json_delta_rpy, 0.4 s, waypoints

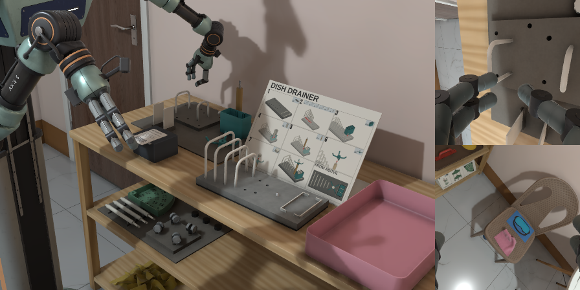R 505 -286 1212, 65 -9 -75, 41 -79 45, 126, tips 0 -75 146, 12 74 147, -12 74 147. L 116 766 954, -44 20 -87, 80 -34 -49, 20, tips 0 19 146, 12 -18 147, -12 -18 147. Base. Camera 989 -983 1606, -36 82 -43, 91 41 1

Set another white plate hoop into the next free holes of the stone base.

{"right": {"position": {"x": -0.1, "y": 0.0, "z": 0.1}, "rotation": {"roll": 0.2, "pitch": -0.1, "yaw": 0.2}, "index": {"index_x": 0.0, "index_y": -0.1, "index_z": 0.0}, "middle": {"middle_x": 0.0, "middle_y": -0.1, "middle_z": 0.0}}, "left": {"position": {"x": -34.5, "y": 32.8, "z": -16.0}, "rotation": {"roll": -1.6, "pitch": -2.7, "yaw": 2.8}, "thumb": {"thumb_x": 0.0, "thumb_y": 0.1, "thumb_z": 0.0}, "index": {"index_x": 0.0, "index_y": -0.1, "index_z": 0.0}, "middle": {"middle_x": 0.0, "middle_y": -0.4, "middle_z": -0.1}}, "base": {"forward": 0.4, "left": -0.3, "turn_left": 0.0}}
